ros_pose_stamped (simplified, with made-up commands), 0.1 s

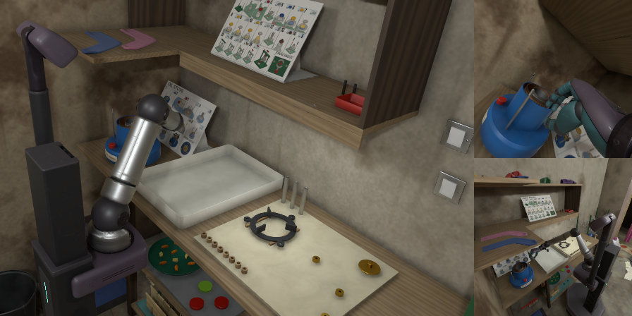R 484 489 222, 4 60 -80, 13 79 60, 19, tips 13 20 124, 24 55 125, 7 53 124, -10 43 56, -21 42 51. Base. Camera -426 -1039 1008, 62 64 -46, 75 -66 9
pose: {position: {x: 0.4838, y: 0.4890, z: 0.2216}, orientation: {x: -0.066, y: -0.946, z: -0.318, w: 0.002}}
gripper: {position: 0.0187}
thumb: {thumb_x: 0.0134, thumb_y: 0.0202, thumb_z: 0.1242}
index: {index_x: 0.0242, index_y: 0.0552, index_z: 0.1251}
middle: {middle_x: 0.0067, middle_y: 0.0528, middle_z: 0.1240}
ring: {ring_x: -0.0100, ring_y: 0.0425, ring_z: 0.0561}
little: {little_x: -0.0214, little_y: 0.0421, little_z: 0.0510}
base: {forward: 0.0000, left: 0.0000, turn_left: 0.000}

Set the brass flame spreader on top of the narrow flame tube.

pose: {position: {x: 0.4831, y: 0.4889, z: 0.2220}, orientation: {x: -0.066, y: -0.946, z: -0.318, w: 0.002}}
thumb: {thumb_x: 0.0137, thumb_y: 0.0205, thumb_z: 0.1242}
index: {index_x: 0.0244, index_y: 0.0550, index_z: 0.1243}
middle: {middle_x: 0.0069, middle_y: 0.0531, middle_z: 0.1243}
ring: {ring_x: -0.0102, ring_y: 0.0427, ring_z: 0.0558}
little: {little_x: -0.0214, little_y: 0.0417, little_z: 0.0511}
base: {forward: -0.0006, left: -0.0535, turn_left: -0.002}
